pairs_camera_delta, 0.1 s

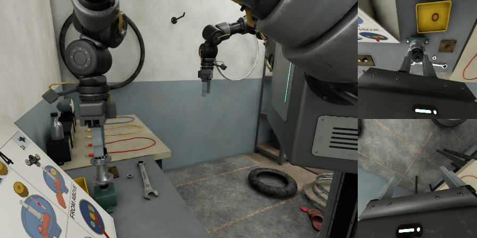R 145 -139 1044, -1 97 26, -29 25 -92, 110. L -191 71 481, 0 97 26, -23 -25 94, 27. Camera 1146, 1 -97 -26

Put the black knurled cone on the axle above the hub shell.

R: position x=+0 y=+0 z=+0 rotation rx=+0.0 ry=+0.1 rz=+0.0 | L: position x=+0 y=+1 z=+1 rotation rx=-0.2 ry=+29.0 rz=+7.8 grip=-27
